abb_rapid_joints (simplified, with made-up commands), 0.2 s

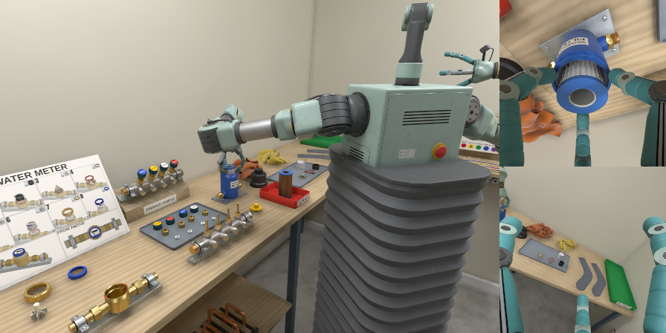R joints -3 62 75 119 -86 96 -127, 304 -420 543, 76 65 -7, 65 -76 -1, 142, tips 0 -82 147, 71 41 147, -71 41 147. L joints 61 59 -58 93 -147 111 125, 524 418 141, 14 5 -99, -67 74 -6, 69, tips 0 42 146, 38 -21 146, -37 -21 146. Torso joints 474. Base. Camera -705 642 575, 92 -24 -33, -25 -97 0
T_ROB_R: MoveAbsJ [-2.9,62.2,75.0,119.3,-85.6,96.2,-127.3], v10, fine, tool0;
T_ROB_R: g_MoveTo 142.1;
T_ROB_R: Set_thumb [0.0,-81.8,146.7];
T_ROB_R: Set_index [70.7,40.8,146.7];
T_ROB_R: Set_middle [-70.7,40.8,146.7];
T_ROB_L: MoveAbsJ [61.0,58.9,-58.4,92.8,-146.7,111.0,124.8], v10, fine, tool0;
T_ROB_L: g_MoveTo 69.1;
T_ROB_L: Set_thumb [0.0,42.2,146.1];
T_ROB_L: Set_index [37.5,-21.4,146.4];
T_ROB_L: Set_middle [-36.6,-21.0,146.3];
Set_torso [473.8];
Set_base [0.0,0.0,0.0];

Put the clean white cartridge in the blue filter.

T_ROB_L: MoveAbsJ [62.4,59.1,-58.7,93.0,-146.6,112.3,124.2], v30, fine, tool0;
T_ROB_L: g_MoveTo 70.4;
T_ROB_L: Set_thumb [0.0,42.9,146.1];
T_ROB_L: Set_index [37.5,-21.9,146.4];
T_ROB_L: Set_middle [-37.3,-21.5,146.3];
Set_base [0.2,0.1,0.0];
